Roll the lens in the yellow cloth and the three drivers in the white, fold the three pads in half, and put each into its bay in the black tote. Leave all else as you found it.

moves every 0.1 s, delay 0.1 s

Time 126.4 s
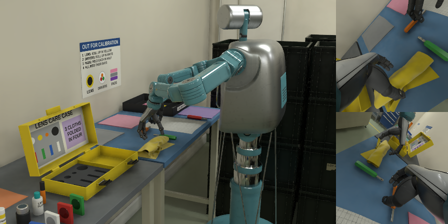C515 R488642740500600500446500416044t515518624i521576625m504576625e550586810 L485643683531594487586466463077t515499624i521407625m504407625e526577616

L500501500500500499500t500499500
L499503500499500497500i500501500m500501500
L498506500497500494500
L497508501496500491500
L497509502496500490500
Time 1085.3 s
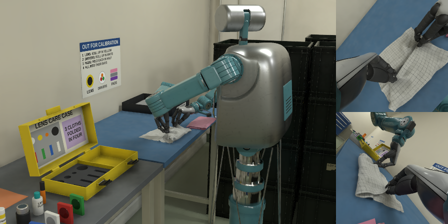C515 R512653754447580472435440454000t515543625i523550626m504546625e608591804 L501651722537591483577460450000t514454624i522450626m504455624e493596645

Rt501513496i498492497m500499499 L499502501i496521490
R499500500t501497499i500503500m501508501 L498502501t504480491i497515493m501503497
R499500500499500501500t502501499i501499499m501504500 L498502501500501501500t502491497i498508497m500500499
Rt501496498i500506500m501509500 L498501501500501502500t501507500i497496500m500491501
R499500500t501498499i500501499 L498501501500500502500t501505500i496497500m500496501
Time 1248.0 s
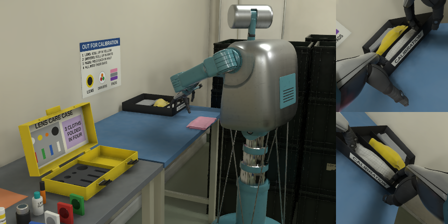C515 R534645871508600497408509538040t515520624i521575625m504576625e623596847 L521652828509600505582496443096t516513623i521401626m504394626e518592741

R503503498500500501500t500497500i500501500m500501500
R503503499t500492500i500507500m500506500
R503502500501499501500t500497500i500501500m500501500 Li500509502
R503502500t500493500i500507500m500507500 Li500510502
R502502499t500494500
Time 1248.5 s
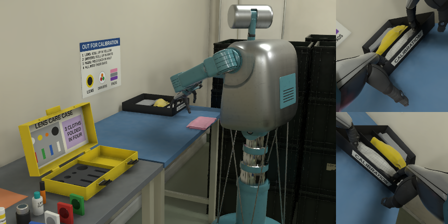C515 R536647871507600497408507538056t515512624i521583625m504582625e626597847 L522652828509600505582496443096t516513623i521401626m504394626e518592741

Li500510502
Li500510502
hold
hold
L504503499499501499500i500509502
L503502499499501498500
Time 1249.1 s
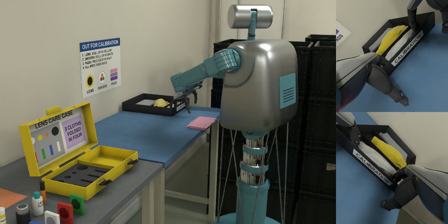C515 R536648871507600498407507537066t515506624i521587625m504587625e626598847 L521652828509600505582495443096t516512623i521403626m504394626e518592741

L502501500499501498500
L501501500498501498500i500507501
L501501500i500505501
L501501500499501499500
hold
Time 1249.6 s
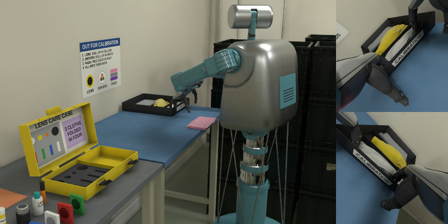C515 R536648870507600498407507537066t515506624i521587625m504587625e626598847 L521652828511599503582492443096t516512623i521405627m504394626e518591742

L501501500i501502500
Li501501500
hold
hold
R501496501499499500500t501499500i500501500m500501500
R501493501t501498500i500502500m500502500 Li500501500
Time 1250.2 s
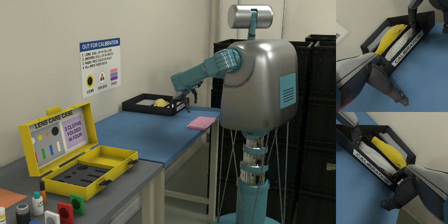C515 R536648870507600498407507537066t515506624i521587625m504587625e626598847 L521652828512599502582492443096t516512623i521405627m504394626e518591742

R501490501499498501500t500497500i500503500m500503500
R501489500498497501500t500498500i500502500
R501489500498497500500t500496500i500503500m500503500 Li499502501
R501490501498497500500t500498500
R501492501498497501500t500496500i500504500m500504500 Li500501500
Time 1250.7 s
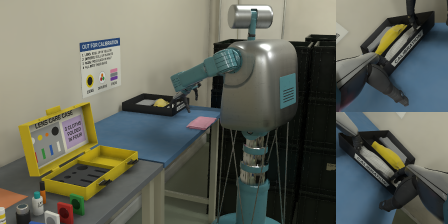C515 R537642871506600495406507533074t515503624i521591625m504591625e627596848 L521652828512599502581492443096t516512623i521404627m504394626e518591742

R501495501498497501500t500498500i500502500m500502500 Li500500499
R500498500498496501500t500496500i500504500m500504500 Li500498499
R498499499498496501500i500502500m501502500 Li500499500
R497500498498496501500t500496500i500504500m501504500 Li500496500
R496501497497495501500i500502500m500502500 Li500493499
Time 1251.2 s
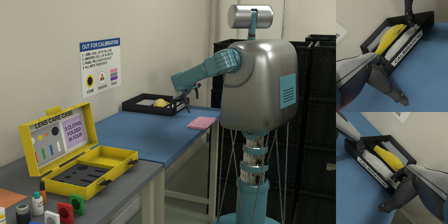C515 R537640870504600492404506526083t515498624i521596625m504595625e627595849 L521652828512599502581492443096t516512623i521402626m504394626e518591742

R495501495497494501500t500496500i500504500m500505500 Li501493498
R494501494497495501500t500498500i500502500m500503500 Li501495498
R493501493497495502500t500496500i500504500m500505500
R493502493498494502500t500498500m500502500 L500500500
R494502493498494501500t500496499i500503499m500504500 Li500496499
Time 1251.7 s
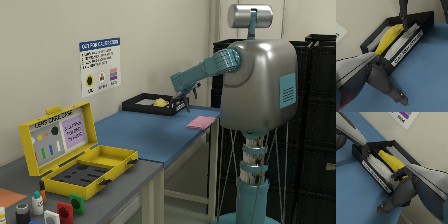C515 R534641867503599487401505516095t515492624i522602625m504601625e624595848 L521652828512599502581492443096t516513623i521396625m504394626e518591742

R494502493498495501500
R494501494498496501500t500497499i500503499m500503500
R494501494498496501500i500504499 Li500501500
R495501495498497501500t501498500i500505499m500502500
R497502497499498500500
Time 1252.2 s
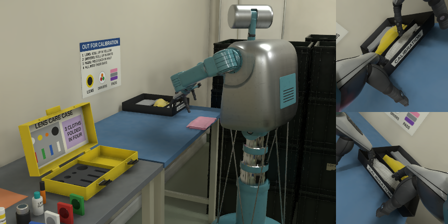C515 R530642864503599483400504507096t515489623i522604625m504605625e620595847 L521652828512599502581492443096t516513623i521393624m504394626e518591742

R498501499499499500500
hold
hold
hold
R501502499
R501504499500500501500
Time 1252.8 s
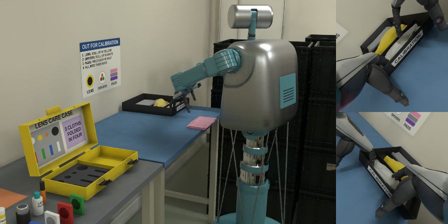C515 R530642863503598482400504505096t516488623i521604625m504606625e619595846 L521652828512599502581492443096t516513623i521394624m504394626e518591742

R502506499501500502500
R502507499
R503508498500500501500
R503507498500500502500
R503507498501500503500
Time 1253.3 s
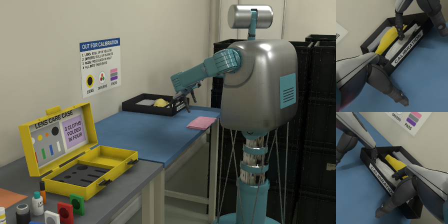C515 R531645862500599483400501505096t516488623i521604625m504606625e621597846 L521652828512599502581492443096t516513623i521394624m504394626e518591742

R503507499
R503505499501500502500
R503504498501500502500
R504503499501500503500
R506503500500500503500e511501502
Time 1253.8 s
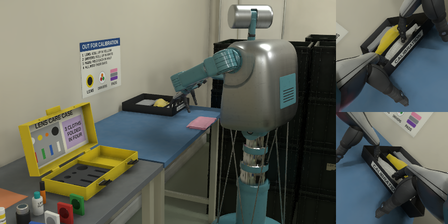C515 R532648862496599485400496505096t516488623i521604625m504606625e625600845 L521652828512599502581492443096t516513623i521394624m504394626e518591742

R507503501500500503500
R506502502501500502500
R505502503501500502500
R505502504
R504501504501500501500
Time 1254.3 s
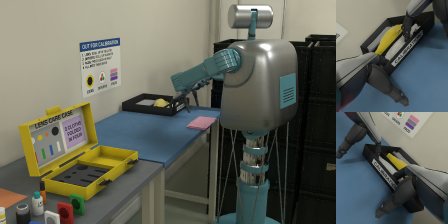C515 R535650863491599486400492505096t516488623i521604625m504606625e630601846 L521652828512599502581492443096t516513623i521394624m504394626e518591742

R503500505
R503500505
R503500505
R503501506i500502499
R503501506
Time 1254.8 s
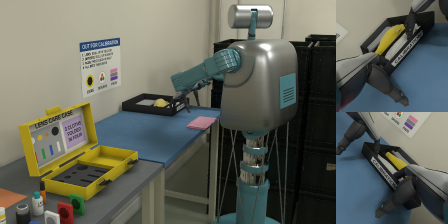C515 R537650865491599487401491505096t516488623i522605625m504606625e631601846 L521652828512599502581492443096t516513623i521394624m504394626e518591742

R503500506i499502499
R503500506i499503499
R503501506501500500500
R503501506
R503500506i501500500
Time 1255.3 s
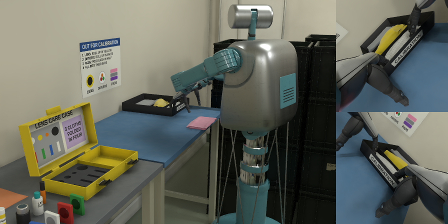C515 R538650869491599488401491505096t516488623i521607624m504606625e632600846 L521652828512599502581492443096t516513623i521394624m504394626e518591742

R503500506
R502500506
R502500506
R503500505
R503501505501500499500
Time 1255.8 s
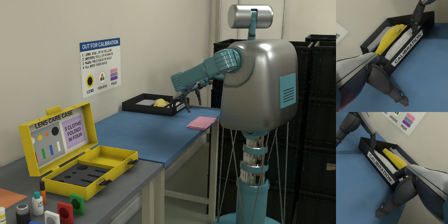C515 R540650872491599488401491505096t516488623i522606624m504606625e632600847 L521652828512599502581492443096t516513623i521394624m504394626e518591742

R503501506501501499500
R503501506i500499500
R503502506500501499500
R503502506500501499500
R503501507501501499500
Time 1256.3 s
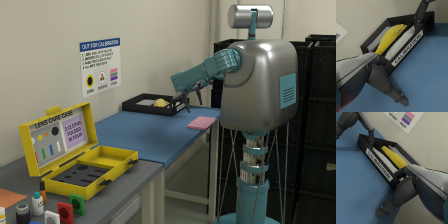C515 R541651874492599489400493506096t516488623i522606624m504606625e632599847 L521652828512599502581492443096t516513623i521394624m504394626e518591742

R503501508501502499500i499500500
R504501509
R504501508500502499500
R504502508
R504501507500501499500
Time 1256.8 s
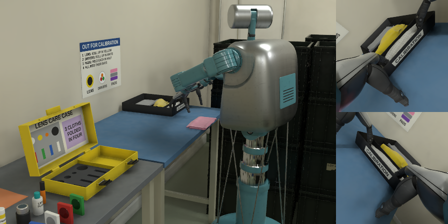C515 R542651876493599490400494508096t516488623i521606624m504606625e631599847 L521652828512599503581492443096t516513623i521394624m504394626e518591742

hold
R503501505
Ri501499501
hold
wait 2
R502500503501501499500i500497501
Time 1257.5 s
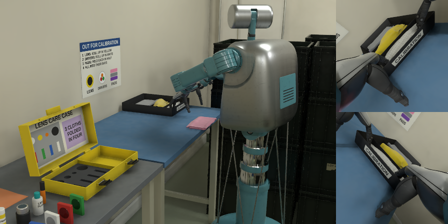C515 R542651877494599490400495508096t516488623i521608623m504606625e631598847 L521652828512599502581492443096t516513623i521394624m504394626e518591742

R500499501
R498497497501502499500i500496501
R497495494502502499500
R497494494502502498500
R497494495501503497500i500501500
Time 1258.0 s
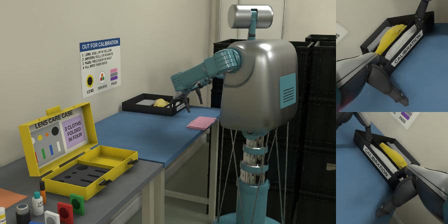C515 R542650876496600492401497511096t516488623i522604625m504606625e632598848 L521652828512599502581492442096t516513623i521394624m504394626e519591742

R497493494501504496500i500502500
R497492493501504495500
R497492494501505494500
R497493494501505494500
R497493496501504496500
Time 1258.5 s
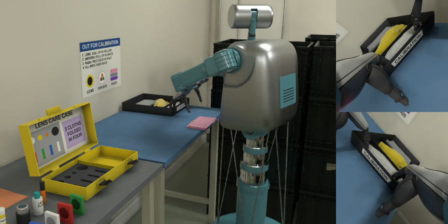C515 R540646873504600494402505519096t516488623i522605624m504606625e630596849 L521652828512599502581492443096t516513623i521394624m504394626e518591742

R498495497501503497500
hold
R499499499
hold
hold
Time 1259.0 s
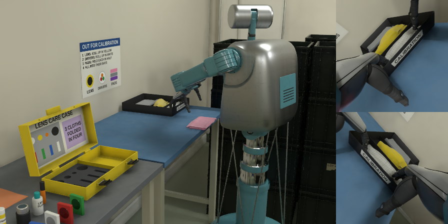C515 R540644872508600495403508522096t516488623i522605625m504606625e628595849 L521652828512599502581492443096t516513623i521394624m504394626e518591742

hold
hold
L500500498
L499499496
L499499495
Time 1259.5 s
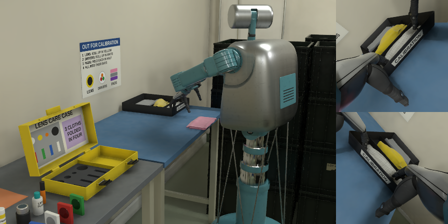C515 R540644872508600495403508522096t516488623i522605625m504606625e628595849 L521652828512599502581492443096t516513623i521394624m504394626e518591742

L499499495
L498499495
L498497496
L499495497
L499493497500499500500t500499500
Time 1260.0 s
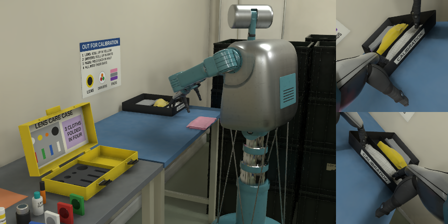C515 R540644872508600495403508522096t516488623i522605625m504606625e628595849 L520650825512599502581492443096t516513623i521394624m504394626e516591739

L498490497
L497488498500499500500i500501501m500501500e494491499
L497486499500499499500
L497485499500498499500t500499501i500502501
L497486499m500501500
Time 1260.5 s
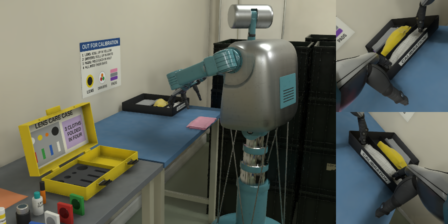C515 R540644872508600495403508522096t516488623i522605625m504606625e628595849 L519644824512599503583491444096t516511623i521395624m504395626e513588738

L497488500499499500500t500498501i500502501m500502500
L495490502499499500500
L493492504500499501500t499497501i500502501m500502500
L489492506500499501500t500497501m500500499
L485491508t500492502i500505501m500502500
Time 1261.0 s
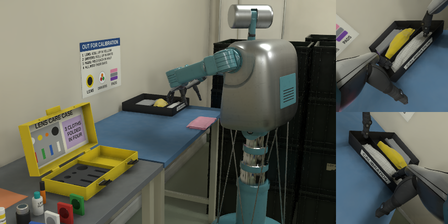C515 R540644872508600495403508522096t516488623i522605625m504606625e628595849 L516639825512599503584492446096t515509624i521398625m504397625e512585739

L482492509500499501500t500496500i500502500m500504500
L480493510i500500499m500506500
L478493512501499501500t500499499m500505500
L477493512501499501500t500497499i500499498m500505500
L478494512t500496500i500503498m500505500
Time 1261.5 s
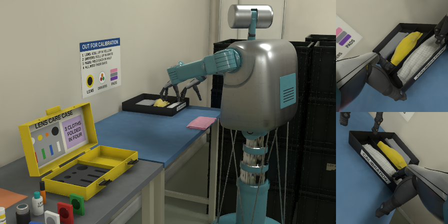C515 R540644872508600495403508522096t516488623i522605625m504606625e628595849 L505634831511599503585493447084t515503625i521405627m504403625e514581742

L478494512500499501500t500494501i500498499m500503500
L480495511500499502500t500498500i500496499m500502500e508487513
L483496510t500496500i500502500m500504500e507486512
L485496508i500503499e508490510
L489498506i500504500e508495508
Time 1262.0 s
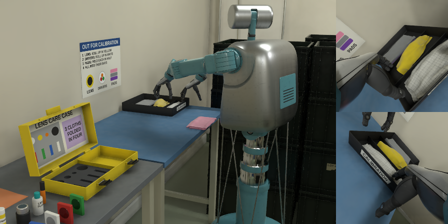C515 R540644872508600495403508522096t516488623i522605625m504606625e628595849 L495632837509600503585494448075t516497625i521405626m504409625e518576749

L494499503i500504500e505498504
Lt500496500i500503500m500502500e502499501
Lt500492500i500505500m500503500
Lt500501500i500499500m500501500
Li500501500m500499500
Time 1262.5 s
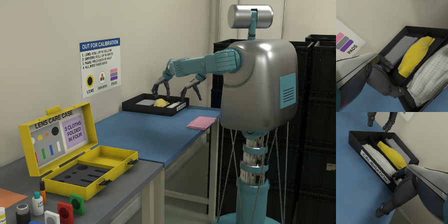C515 R540644872508600495403508522096t516488623i522605625m504606625e628595849 L493631838509600503585494448064t516491625i521411625m504412625e520574751

hold
L500500500i500501500
Re499503498
Re497509494
Re496512492
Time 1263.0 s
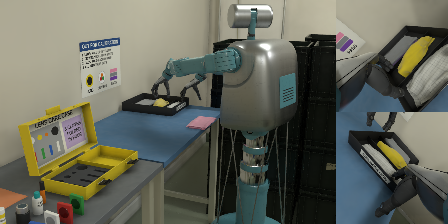C515 R540644872508600495403509522096t516488623i522605625m504606625e628596848 L493631838509600503585494448069t515495625i521411626m504411625e521574751

Re496511492
hold
hold
R500500500
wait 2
R498500497499501499500
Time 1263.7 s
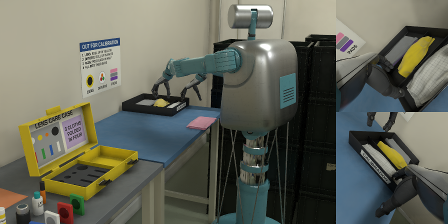C515 R540644872508600495403508522096t516488623i522605625m504606625e627600846 L493631838509600503585494448069t515495625i521411626m504411625e521574751

R495500493
R494499491500501499500
R494499490500501499500
R494499491
R495500493
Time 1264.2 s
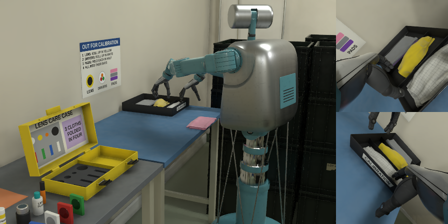C515 R537644867509599494403510524096t516488623i522605625m504606625e625600845 L493631838509600503585494448069t515495625i521411626m504411625e521574751

R498502496
R500504497
R500505498
R500506498
R501506499
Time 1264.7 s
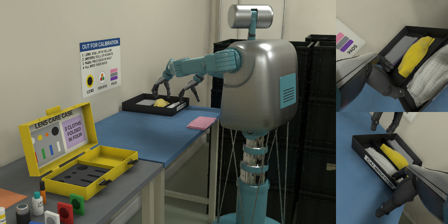C515 R536645866509599494403510524096t516488623i522605625m504606625e624601844 L493631838509600503585494448069t515495625i521411626m504411625e521574751

R502505499
R503502500500501499500
R503501501
R504500502
R504500503
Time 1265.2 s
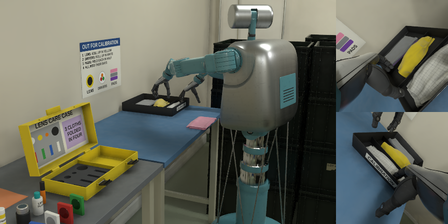C515 R537647865510599494404511525096t516488623i522605625m504606625e625602844 L493631838509600503585494448069t515495625i521411626m504411625e521574751

R504499503499501499500
R504499503
R503500504500501499500
R503500505500501499500
R504500506501501499500i499501500
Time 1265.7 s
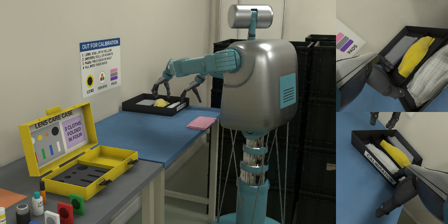C515 R539647867511599493404513526096t516488623i522605624m504606625e626601844 L493631838509600503585494448069t515495625i521411626m504411625e521574751

R504500507501501499500
R504501506501501498500
R503500506501502498500
R503500506
R502500505501501499500
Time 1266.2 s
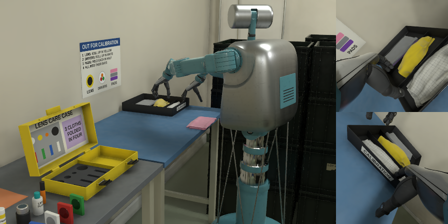C515 R541647871514599494405515529096t516488623i521607624m504606625e626600845 L493631838509600503585494448069t515495625i521411626m504411625e521574751

R502500504501502499500
R502500502500502499500i500499501
R502499500500502499500
R501499498500502499500i500497501
R502499498500502498500
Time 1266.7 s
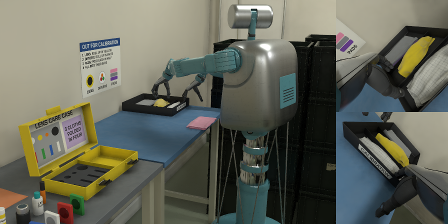C515 R542647872515599495407516532096t516488623i521608623m504606625e626600845 L493631838509600503585494448069t515495625i521411626m504411625e521574751

R503499498500502499500
R503500498500501499500i500496501
R502500499
Ri500496502
hold
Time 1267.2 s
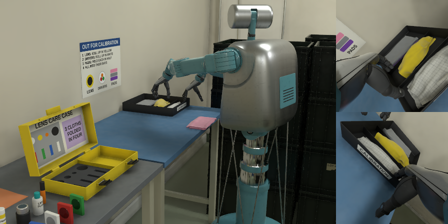C515 R542646871517598494408518534096t516488623i521606624m504606625e625600845 L493632838509600503585494448069t515495625i521411626m504411625e521574751

hold
hold
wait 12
Ri500497500
hold
Ri500497501
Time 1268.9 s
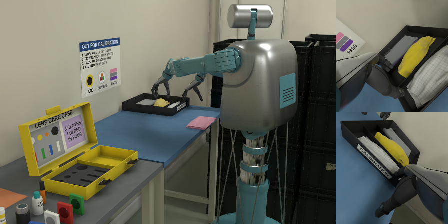C515 R543646871517598494408518534096t516488623i521605624m504606625e626600845 L493631838509600503585494448069t515495625i521411626m504411625e521574751

Ri500496501
Ri499494502
Ri499492502
Ri499491502
Ri500489503
hold
Ri500489503
Ri500488503
hold
Ri500488502
hold
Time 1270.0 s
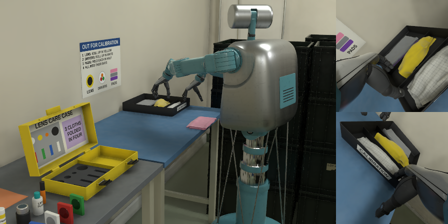C515 R542646871516599494408517534096t516488623i521602625m504606625e625600845 L493632838509600503585494448069t515495625i521411626m504411625e521574751

hold
Ri499492502
hold
hold
hold
